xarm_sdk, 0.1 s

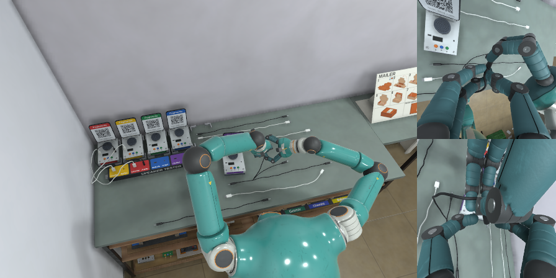R 492 -92 245, 45 70 -55, 77 1 64, 25, tips 0 -22 130, 12 20 130, -12 21 130. L 467 -84 266, 29 -36 -89, -4 -93 36, 0, tips 0 4 144, 12 -9 146, -12 0 145. Base. Camera -215 317 1388, 58 -12 -80, -22 -98 -1
right.set_servo_cartesian([491.9, -92.2, 245.0, 130.9, -32.3, 122.6])
right.set_gripper_position(169)
right.move_thumb(0.0, -21.7, 129.6)
right.move_index(11.5, 20.2, 130.3)
right.move_middle(-11.5, 20.6, 130.4)
left.set_servo_cartesian([466.5, -83.5, 265.8, 157.8, -16.5, 4.0])
left.set_gripper_position(0)
left.move_thumb(0.0, 4.5, 144.4)
left.move_index(11.5, -8.6, 146.4)
left.move_middle(-11.5, 0.2, 144.7)
base.move(0.0, 0.0, 0.0)

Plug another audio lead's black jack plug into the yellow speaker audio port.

right.set_servo_cartesian([492.7, -90.6, 244.7, 131.1, -32.2, 122.5])
right.move_thumb(0.0, -21.6, 129.6)
right.move_index(11.5, 20.0, 130.4)
right.move_middle(-11.5, 20.9, 130.3)
left.set_servo_cartesian([467.3, -81.9, 265.6, 157.7, -16.4, 4.0])
left.move_thumb(0.0, -13.4, 134.4)
left.move_index(11.5, 7.4, 139.4)
left.move_middle(-11.5, 11.9, 138.0)
base.move(0.5, 0.9, 0.0)
